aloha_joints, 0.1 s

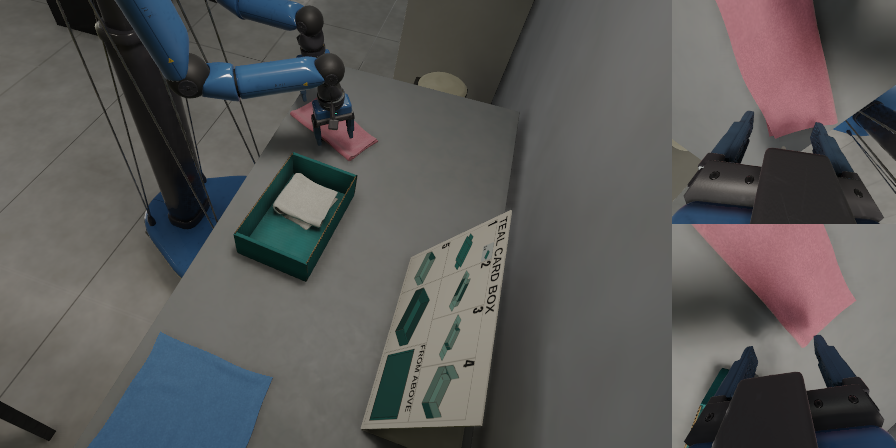R joints -29 8 89 4 -89 -95, 456 6 78, 8 12 -99, 83 55 13, 79. L joints -13 -18 115 -3 -89 -44, 349 167 77, 14 3 -99, -83 -54 -13, 80. Torso joints 789. Base. Camera 722 -900 934, -15 58 -80, 94 33 6
[-0.229, -0.311, 2.003, -0.060, -1.562, -0.769, 0.85, -0.498, 0.142, 1.545, 0.066, -1.557, -1.658, 0.84, 0.789, 0.000, 0.000, 0.000]

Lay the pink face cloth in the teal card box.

[-0.151, -0.255, 1.953, 0.001, -1.581, -0.990, 0.85, -0.519, 0.144, 1.536, 0.075, -1.575, -1.495, 0.84, 0.789, 0.000, 0.000, 0.000]
